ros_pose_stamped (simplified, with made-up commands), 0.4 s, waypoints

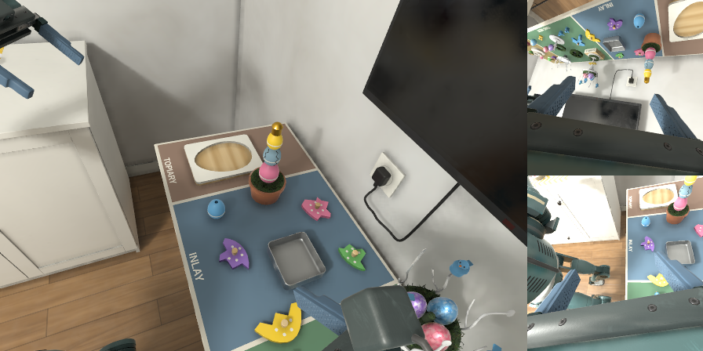R 438 -57 405, -20 73 -65, 97 24 -3, 110. L 244 431 406, 66 -44 -61, 55 84 0, 110. Base. Camera 392 -114 689, 31 61 -73, 93 -34 11
right_pose: {position: {x: 0.4381, y: -0.0573, z: 0.4052}, orientation: {x: -0.565, y: -0.712, z: -0.246, w: 0.337}}
right_gripper: {position: 0.1100}
left_pose: {position: {x: 0.2441, y: 0.4310, z: 0.4062}, orientation: {x: 0.257, y: 0.859, z: -0.128, w: 0.423}}
left_gripper: {position: 0.1100}
base: {forward: 0.0000, left: 0.0000, turn_left: 0.000}

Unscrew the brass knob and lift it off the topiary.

right_pose: {position: {x: 0.4401, y: -0.0557, z: 0.4042}, orientation: {x: -0.565, y: -0.712, z: -0.244, w: 0.337}}
left_pose: {position: {x: 0.2461, y: 0.4324, z: 0.4049}, orientation: {x: 0.256, y: 0.860, z: -0.130, w: 0.423}}
base: {forward: 0.0830, left: 0.0501, turn_left: 0.071}
